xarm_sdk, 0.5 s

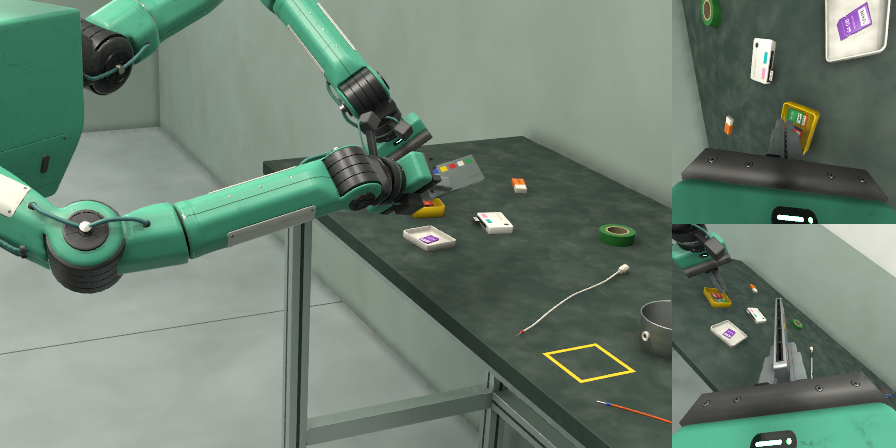R 679 373 1009, 19 94 -28, 77 4 64, 13. L 515 644 911, 43 40 -81, -58 -57 -59, 1. Camera 1418 -1087 1553, -50 79 -35, 84 54 3
right.set_servo_cartesian([678.9, 373.0, 1008.7, 113.4, -45.8, 151.6])
right.set_gripper_position(100)
left.set_servo_cartesian([514.7, 644.1, 910.9, -144.0, -0.5, -45.8])
left.set_gripper_position(10)

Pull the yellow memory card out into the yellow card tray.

right.set_servo_cartesian([678.9, 373.0, 1008.8, 113.2, -45.9, 151.7])
right.set_gripper_position(4)
left.set_servo_cartesian([516.2, 646.0, 891.2, -144.0, -0.5, -45.9])
left.set_gripper_position(2)
